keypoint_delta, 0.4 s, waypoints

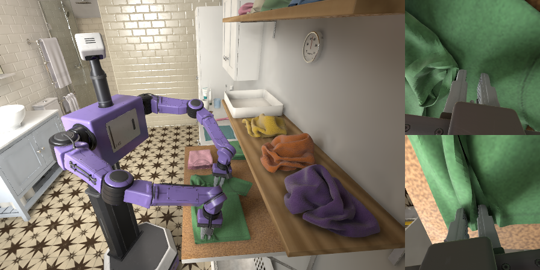R -13 765 560, -18 98 -1, 98 18 6, 18. L 56 763 854, -21 98 -1, 98 21 6, 18. Base. Camera 1647, -2 47 88, 100 3 0

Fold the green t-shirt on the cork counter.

R503491499530509503531500503 L509491501532499504531509504
